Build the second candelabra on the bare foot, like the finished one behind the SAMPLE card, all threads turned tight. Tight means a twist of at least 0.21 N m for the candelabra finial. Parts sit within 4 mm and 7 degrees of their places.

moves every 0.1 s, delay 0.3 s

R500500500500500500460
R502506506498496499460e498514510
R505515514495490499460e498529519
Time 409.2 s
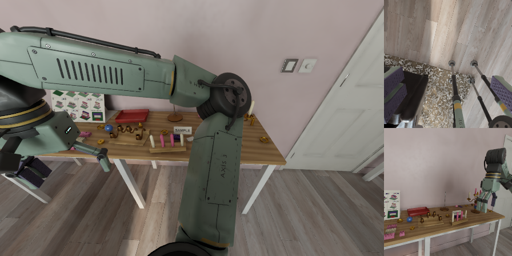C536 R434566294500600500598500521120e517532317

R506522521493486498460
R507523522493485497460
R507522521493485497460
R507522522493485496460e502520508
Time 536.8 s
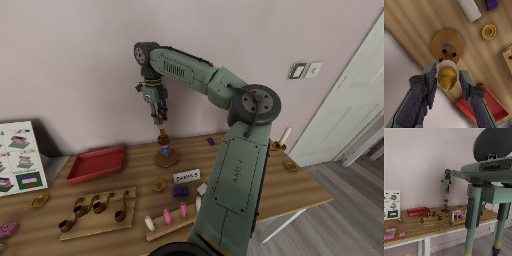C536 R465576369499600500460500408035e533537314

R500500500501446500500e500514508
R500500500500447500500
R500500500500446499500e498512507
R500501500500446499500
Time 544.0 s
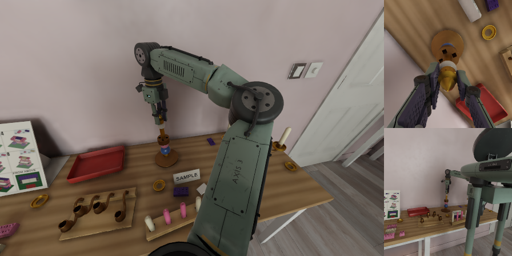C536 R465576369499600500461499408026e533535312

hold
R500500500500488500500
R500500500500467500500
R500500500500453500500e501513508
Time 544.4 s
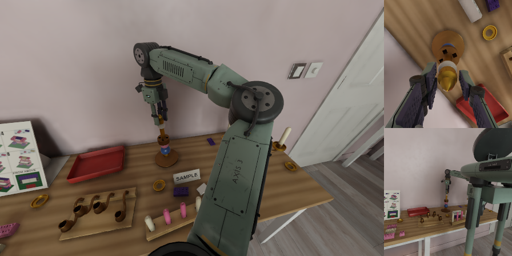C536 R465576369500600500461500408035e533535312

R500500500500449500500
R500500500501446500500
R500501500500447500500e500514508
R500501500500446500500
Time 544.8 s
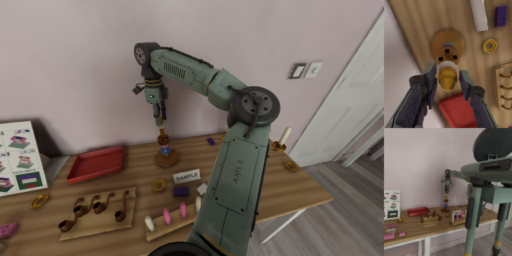C536 R465576369499600500510500401035e534541315

R500500500500446500500e499512507
R500500500500447500500
R500500500500447500500e498511506
R500500500500447499500e498501501
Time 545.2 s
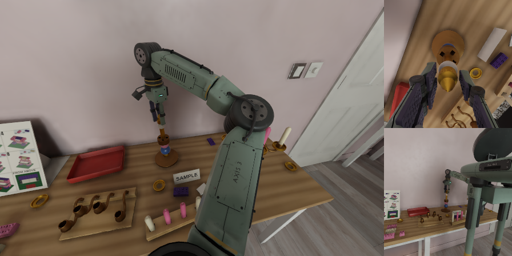C536 R465576369499600500571501430035e534545318

R500500500500446500500e499497499
R500499500500447500500
R501500501501446500500e501498499
R500501501501447500500e500497499
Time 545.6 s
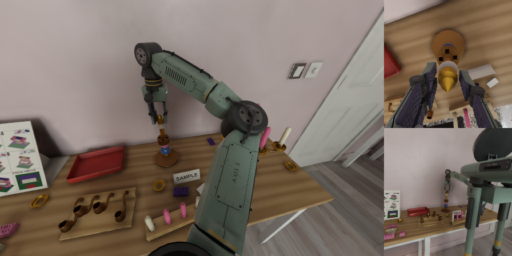C536 R465576369500600500600500509035e533549320

R500499500500448500500e499504502
R499500500500446500500e499499500
R500501500500447500500e500498499
R501500499500447500500e500499500
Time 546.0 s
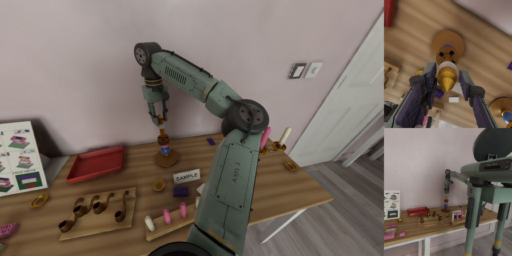C536 R466576369500600500571500570035e533549320

R500500500500446500500e500498499
R500500501500447500500
R500500500500446500500e499502501
R499500500500446500500e501497498
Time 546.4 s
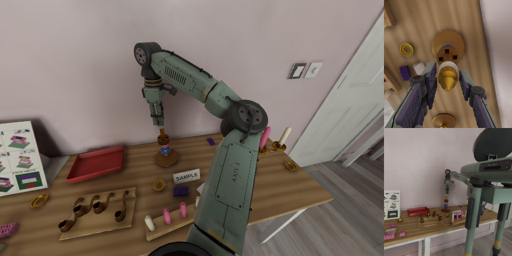C536 R465576369500600500500500600035e533549320

R500499500501447500500e501500500
R500500500501446500500e501498499
R500501500500446500500e501499499
R500500500500447500500e499504502
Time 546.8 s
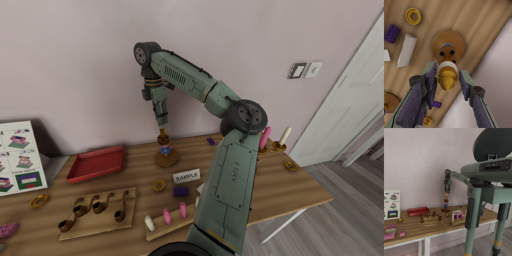C536 R465576369500600500430500572035e533549320

R499500500500447500500e500500500
R500500500500446500500e500498499
R500499499500446500500
R500500500500458500500e499508504
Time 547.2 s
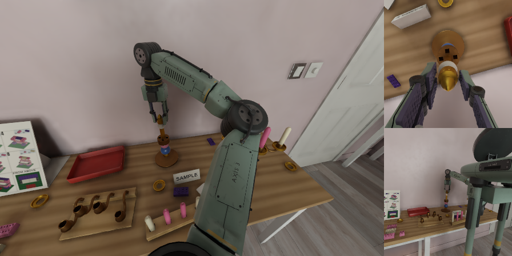C536 R465576369500600500400500501035e533549320

R500501501500480500500
hold
hold
R500500500500500500465
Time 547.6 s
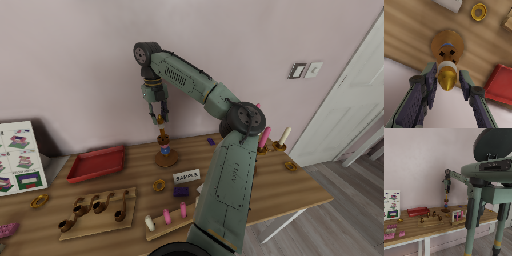C536 R465576369500600500425500434035e533551321

hold
hold
hold
hold
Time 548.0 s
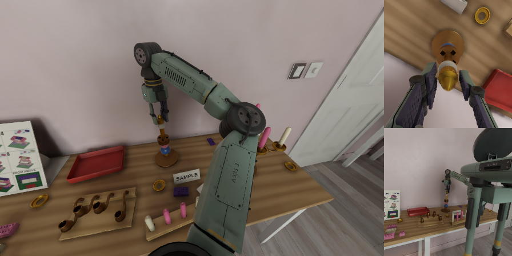C536 R465576369500600500428500431034e533551321

hold
R500500500500512500500
R500500500500533500500e501492496
R500500500500548500500
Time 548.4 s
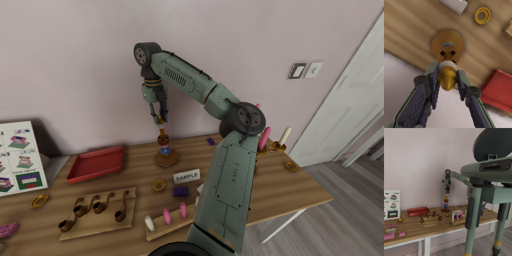C536 R465576369500600500428500431026e533551321

R500500500500553500500e501486493
R500500500500554500500
R500500500500554500500e500485493
R500500500500554500500
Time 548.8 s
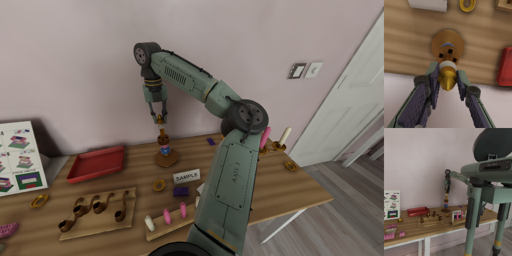C536 R465576369500600500403500474026e533549320

R500500500500555500500e499484492
R500500500500555500500
R500500500500554500500e499497498
R500500500499553500500
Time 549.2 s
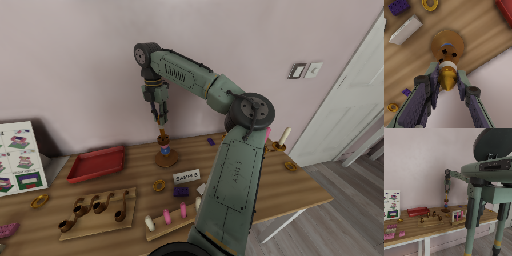C536 R465577369500600500414500551026e534543317

R500500500499553500500e499502502
R500500500500555500500
R500500500500554500500e500500501
R500500500500555500500
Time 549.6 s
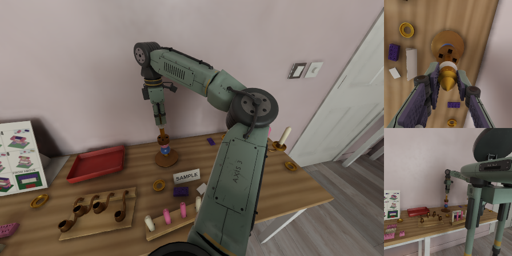C536 R465576369500600500476500597026e533540315

R500500500499556500500e499503502
R500500500499556500500
R500500500499555501500e499501501
R500500501500544501500e501504502
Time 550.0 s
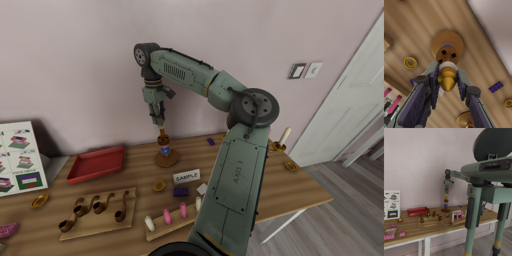C536 R465577369500600501552499586027e534540315

R500500500500522500500
hold
hold
R500500500500510501500
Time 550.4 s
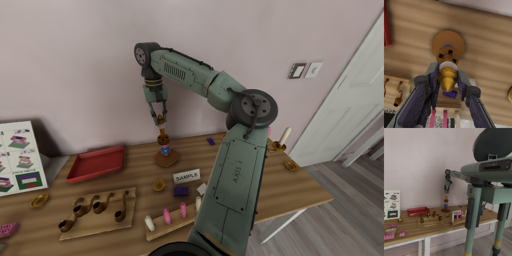C536 R465576369500600500594500535026e534541315

R500500500500518501500
R500500500499514500500
hold
hold
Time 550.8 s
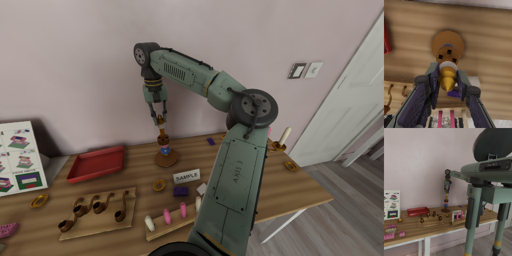C536 R465576369500600501597500525026e534540315

R500500500500501501520
hold
R500500500500500501500
hold
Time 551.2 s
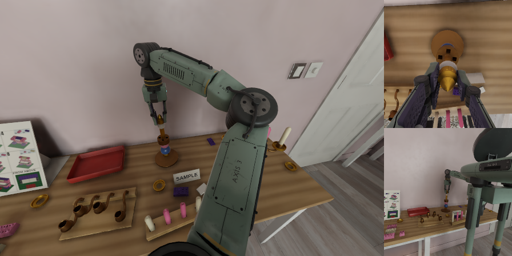C536 R465576369501600500599499516026e533540315

hold
hold
hold
hold
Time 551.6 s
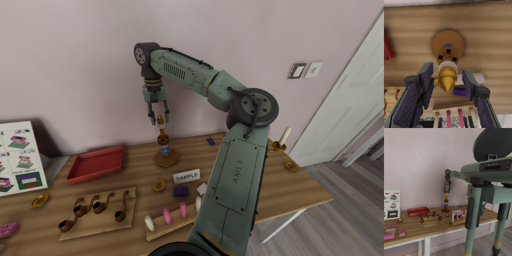C536 R465576369500600500599500516046e534540315

R500481500
R498464498500499500505
R490462488500495500500e487482495
R483470478500489500500
R478477470500484499500
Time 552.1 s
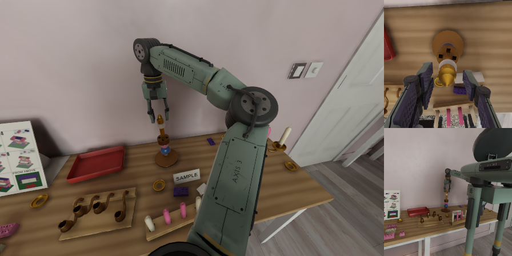C537 R465571369500600500599501516046e533539315

R476484467500482499500
R474493465500481499500
R473501465500481500500e493497501
R474509466500482500500
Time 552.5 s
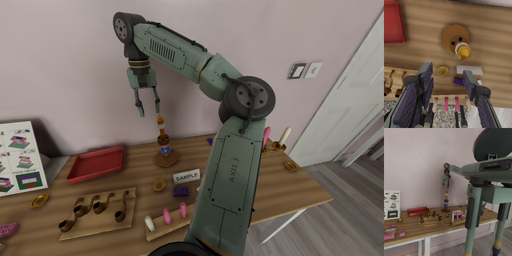C536 R458559359500600500594500533049e528533313

R474515466500481500500
R475521467500481500500
R477523470500481500500e493508508
R478525470500481500500
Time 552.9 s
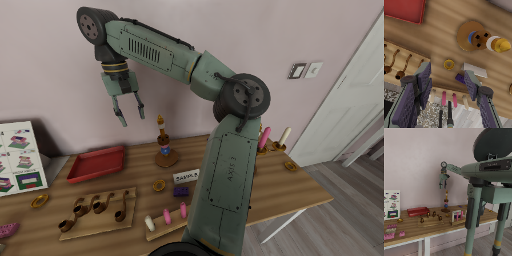C536 R447561344501600501581499558051e525532314

R478525471500481500500
R478526471500481500500
R477526471500481500500
R478525471500482500500e482508509
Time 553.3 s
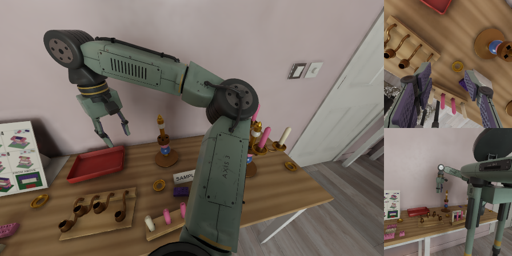C536 R435572330501600502559497581051e521537319

R477526470500481500500e480507509
R478525471500481500500e479508509
R478525471500481500500
R478526471500481500500
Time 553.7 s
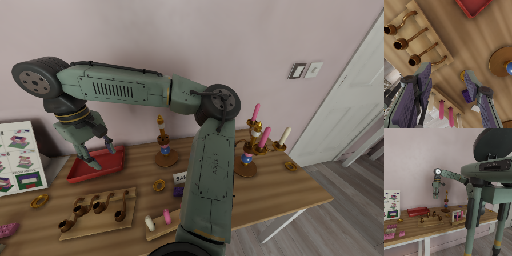C536 R427582319501600503538497593051e515540322

R477526470500481500500
R477525471500482501500
R479524472500483501500
R484519478500486501500e478506502
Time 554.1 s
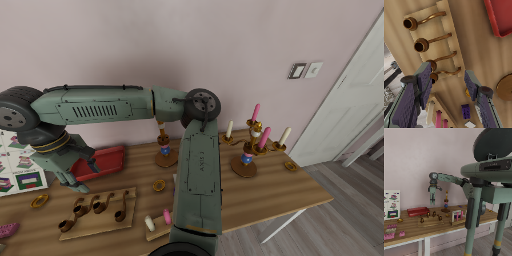C536 R417593306501600504510496599051e505544326

R489512485500490500500
R494506493500495500500
R498502498
hold
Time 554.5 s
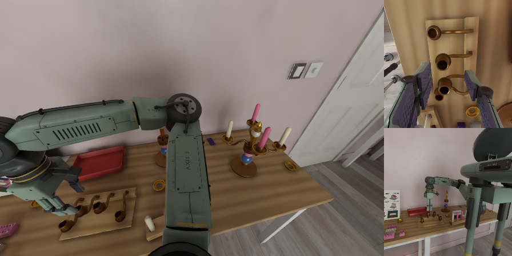C536 R409602296499600504487496599051e493548328

hold
hold
R501514500500500501486
R502527500
R502527500
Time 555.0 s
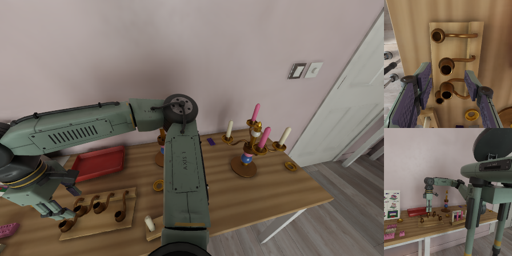C536 R408603295499600504485496599051e491548329

R501518500
R500509500
hold
hold
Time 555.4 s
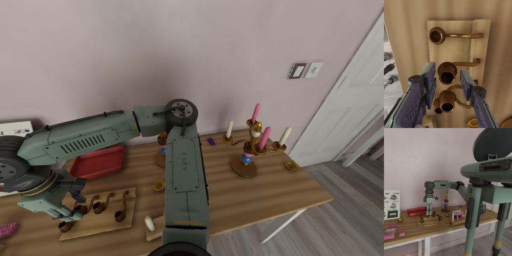C536 R409612294499600504485496599037e491553330

R500500500500500500477
Re501496499
hold
hold
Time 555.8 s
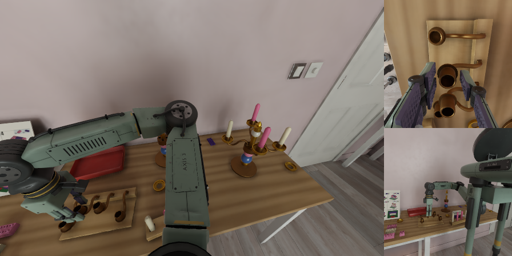C536 R409614295498600504485496599037e491554331

hold
hold
hold
hold
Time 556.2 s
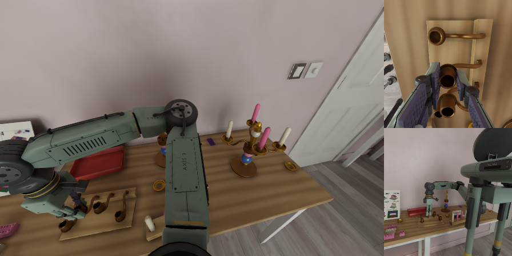C536 R409614295499600504485496599024e491553330

R500486499
R501472500
R504465506500502500500
R506466513500505500500e512485494
R507476516500511500500
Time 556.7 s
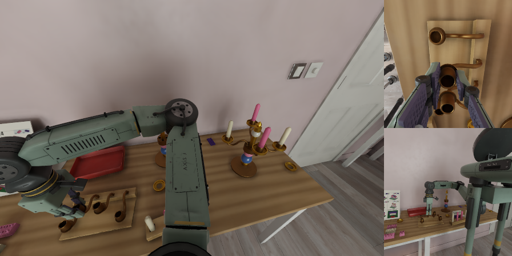C537 R409610294498600504485496599024e491552330

R507486516500517500500e510499500
R506492516499519500500e506510504
R506493517499520500500e508506502
R507493517499520500500
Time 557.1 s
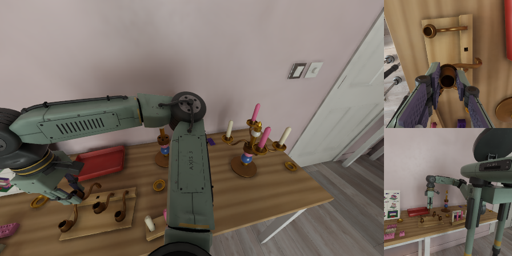C536 R411598300499600504496496600024e496547328

R507492517500520500500
R506493517500519500500
R506493516500519500500
R507493516499520500500
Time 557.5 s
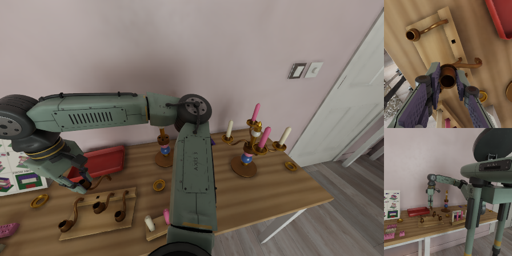C536 R414595307500600503525498597024e500549329

R507492517499520500500e511491495
R507492517500519500500e511489494
R506492516500519500500e510493496
R506493516500519501500e506506502
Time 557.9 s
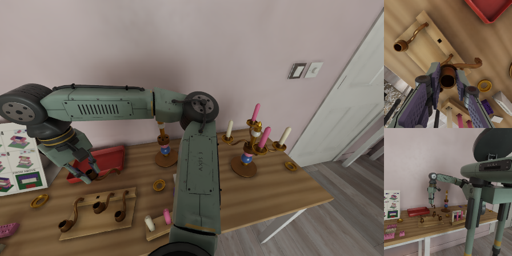C536 R417592314500600501552499585024e504546327

R507493517500520501500e506509503
R507493516499520501500
R506492516499520500500
R506492516500519500500
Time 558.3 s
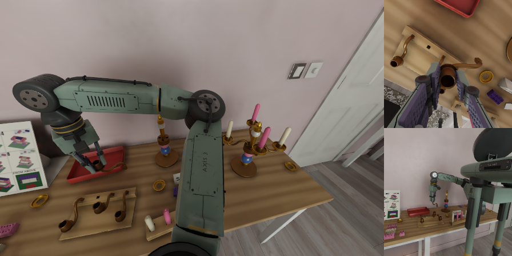C536 R420588322500600501577500564024e509546326

R507492517500519501500
R507492517500519501500
R506492516500519501500e506491494
R506493516500520500500e505494496
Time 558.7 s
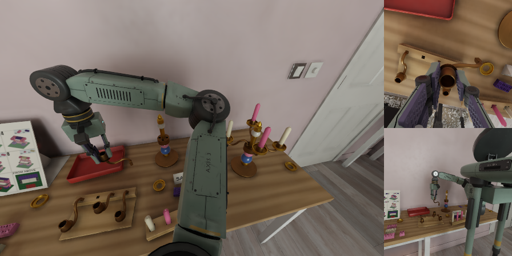C536 R423585329499600500592501539024e512544325

R506492517500520501500e503505502
R507493517500519501500e503506503
R507493517500519500500
R507492516500520500500
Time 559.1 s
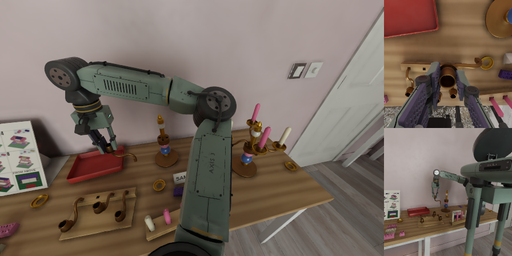C536 R425582335498600500599502515024e514542324

R506492516501520501500
R507493517501519501500
R507494517500519501500
R507494517500520501500e502503501
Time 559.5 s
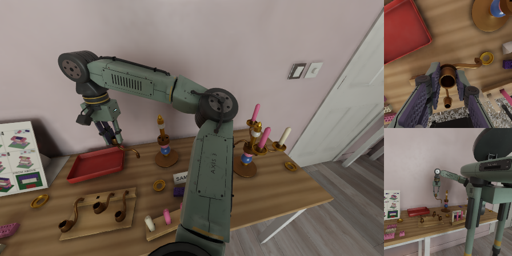C536 R428579342497600501599503486024e515543324

R507494517501519501500e501506503
R507495517501519500500e501501500
R507496517500519500500e501496497
R507496517500520501500e502494496
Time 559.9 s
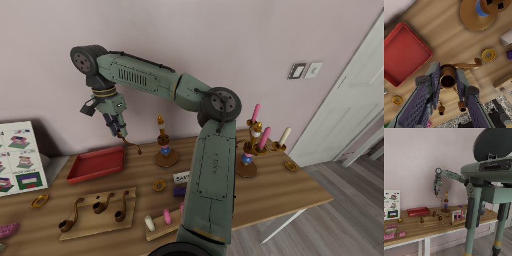C536 R431577349496600502591505458024e516542323

R508496517501520501500
R508497517501519501500
R508498517501519500500
R508498518501519500500
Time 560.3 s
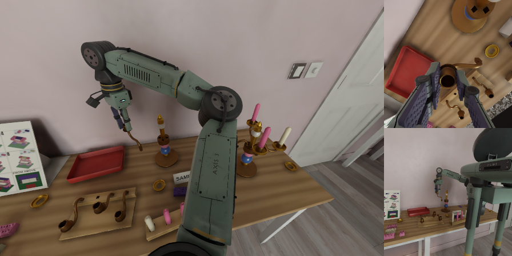C536 R434575357496600503575506434024e517541322

R508498518501519500500e499502501
R508499517501519501500e498508505
R508500517501520501500e498505504
R508500518501519500500e498499500
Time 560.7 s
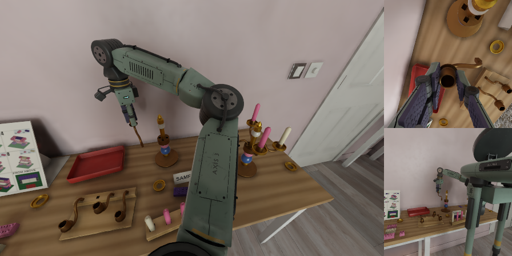C536 R438574364496600506553507416024e517540322

R508499517501519500500
R508499517501520500500
R510500518501518500500
R516500524501513500500
